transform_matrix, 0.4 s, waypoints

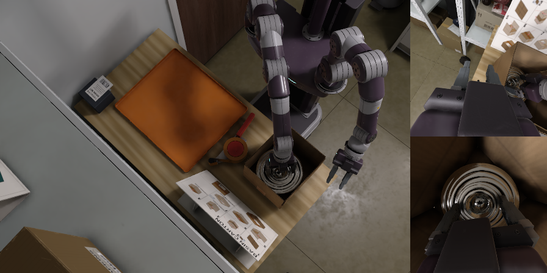R 437 278 932, 18 21 -96, 78 -63 0, 94. L 369 468 1095, 74 19 -65, 26 -97 1, 40. Base. Camera 853 399 2649, -17 -26 -95, -69 72 -7
right matrix: 0.606 0.776 0.175 0.437 0.745 -0.631 0.215 0.278 0.277 0.001 -0.961 0.932; gripper: 0.094
left matrix: 0.623 0.260 0.738 0.369 0.176 -0.966 0.191 0.468 0.762 0.011 -0.647 1.095; gripper: 0.040
base: 0.000 0.000 0.000

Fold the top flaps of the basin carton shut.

right matrix: 0.601 0.781 0.170 0.438 0.752 -0.624 0.213 0.277 0.272 0.000 -0.962 1.031
left matrix: 0.622 0.260 0.738 0.369 0.175 -0.966 0.192 0.465 0.763 0.009 -0.646 1.095
